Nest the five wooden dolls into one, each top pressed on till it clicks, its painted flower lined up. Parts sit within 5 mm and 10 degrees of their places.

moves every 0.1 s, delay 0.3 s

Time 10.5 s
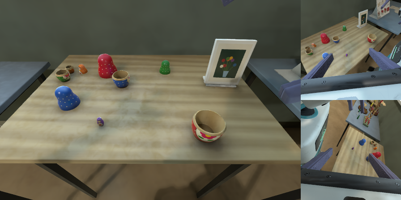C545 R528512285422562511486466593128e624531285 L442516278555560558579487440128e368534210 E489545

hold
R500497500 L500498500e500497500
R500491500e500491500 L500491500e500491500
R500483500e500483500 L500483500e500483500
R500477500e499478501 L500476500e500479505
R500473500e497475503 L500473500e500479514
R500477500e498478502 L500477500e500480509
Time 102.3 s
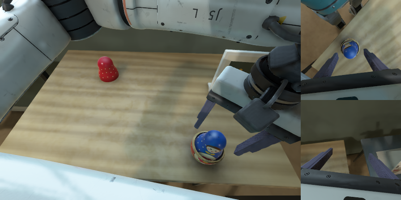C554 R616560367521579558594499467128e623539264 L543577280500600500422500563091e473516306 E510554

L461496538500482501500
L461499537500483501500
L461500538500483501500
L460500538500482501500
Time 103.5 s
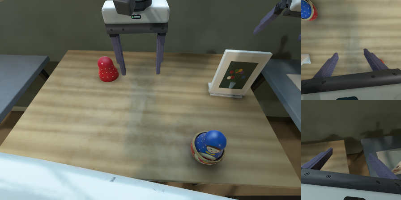C554 R616560367521579558594499467128e623539264 L494568328500600500400500491091e423516309 E510554

L461501538501483500500
L461504538500483500500
L462508537500482501500
L465515535501483501500
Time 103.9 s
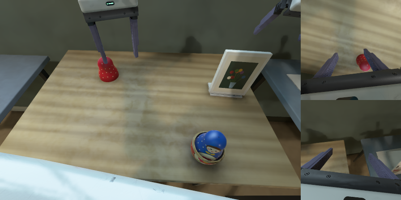C554 R616560367521579557594499467128e623539264 L476568345500600500406500465091e414518306 E510554

L469521531501484500500
L479524521501488500500
L490523510501492501500
L498513504
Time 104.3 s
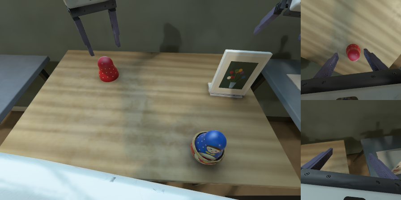C554 R616560367521579557594499467128e623539264 L460572361500600499419500441091e411520306 E510554

L500504501501499500500
hold
hold
L501508500
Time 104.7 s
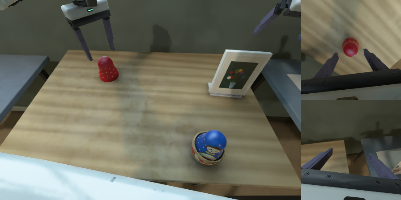C554 R616560367521579557594499467128e623539264 L454581366500600500428500431091e410524306 E510554

L501518500
L500527499e498509501
L499530500e498508500
L499525500e498509500
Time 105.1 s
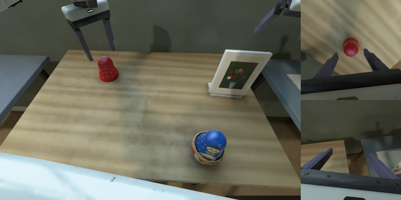C554 R616560367521579557594499467128e623539264 L454582367500600501428501431091e410525306 E510554

L500517500e499507500
L501508500e500502500
Le500501500
hold
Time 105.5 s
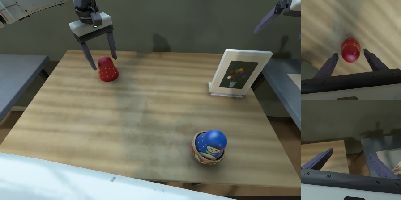C554 R616560367521579557594499467128e623539264 L454593366500600500428500431091e409528306 E510554

hold
L500500500500500500460
hold
hold
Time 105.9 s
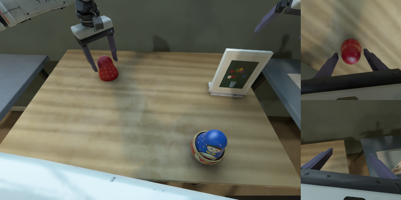C554 R616559367521579557594499467128e623539264 L454595367500600501428500431091e409528306 E510554

hold
hold
hold
hold
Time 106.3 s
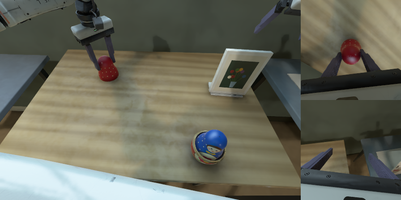C554 R616559367521579557594499467128e623539264 L454595367500600501428500431062e409528306 E510554

hold
L501492498500499500500
L504484496500496500500
L510480490500491500500
L516481484499487500500
L521482480499484500500
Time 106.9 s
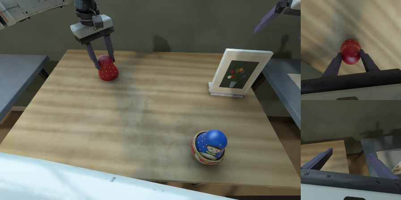C554 R616560367521579557594499467128e623539264 L454593366500600501429501430062e409528306 E510554

L524485477500482500500
L525486475500481500500
L525488475499481500500
L526489475499482500500
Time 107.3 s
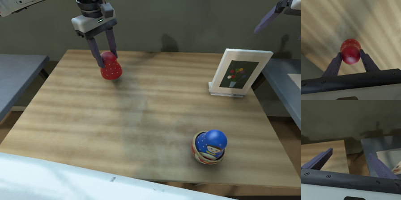C554 R616560367521579557594499467128e623539264 L462585359500600500445500416062e409524305 E510554

L526490475500482499500
L526490474500481499500
L526491474499481500500
L526491475499482500500
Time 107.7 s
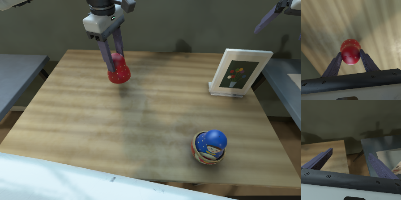C554 R616560367521579557594499467128e623539264 L473579348499600500470500405062e411521306 E510554

L526491475500482500500
L526491474500481500500
L526491475500481499500
L526490475500482499500
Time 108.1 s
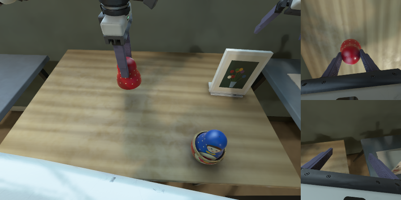C554 R616560367521579557594499467128e623539264 L485575337500600500498500400062e415518307 E510554

L526490475500482500500
L526491474499481500500
L526491475499481500500
L526491475500481499500
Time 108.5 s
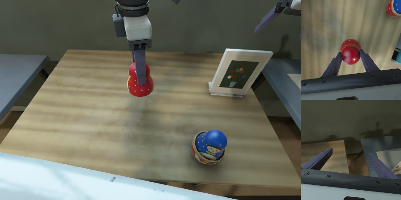C554 R616559367521579557594499467128e623539264 L496571325500600501526501403062e422514308 E510554

L526491475500482499500
L526491474500482500500
L526490475500481500500
L526491475500481500500
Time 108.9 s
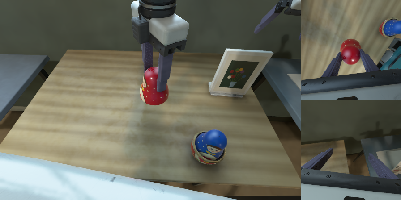C554 R616560367521579557594499467128e623539264 L508567314500600500552500415062e432509309 E510554

L526491475500482499500
L526491475500482499500
L526491474499482500500e527483491
L526491474499481500500e528483490
